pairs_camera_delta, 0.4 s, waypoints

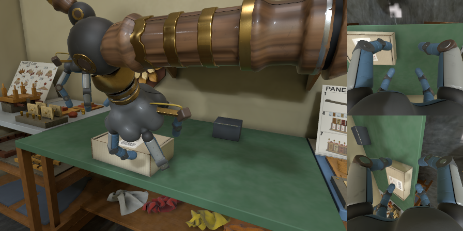R -49 68 531, 22 60 77, -89 45 -9, 100, tips 0 -60 178, 60 0 179, 0 60 179, -60 0 179. L -302 -46 756, -4 96 27, -94 6 -34, 99, tips 0 60 179, 60 0 179, 0 -59 179, -59 0 179. Base. Camera 360, 4 -96 -27

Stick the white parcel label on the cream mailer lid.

R: position x=+14 y=-6 z=-8 rotation rx=-0.4 ry=+0.4 rz=-0.2 grip=+1 thumb thumb_x=+0 thumb_y=+1 thumb_z=+0 index index_x=-1 index_y=+0 index_z=+0 middle middle_x=+0 middle_y=+0 middle_z=+0 ring ring_x=+0 ring_y=+0 ring_z=+0 | L: position x=-14 y=-6 z=+6 rotation rx=-0.1 ry=-0.1 rz=+0.3 grip=+1 thumb thumb_x=+0 thumb_y=+0 thumb_z=+0 index index_x=+0 index_y=+0 index_z=+0 middle middle_x=+0 middle_y=+0 middle_z=+0 ring ring_x=+0 ring_y=+0 ring_z=+0 | base forward=+0 left=+0 turn_left=+0.0
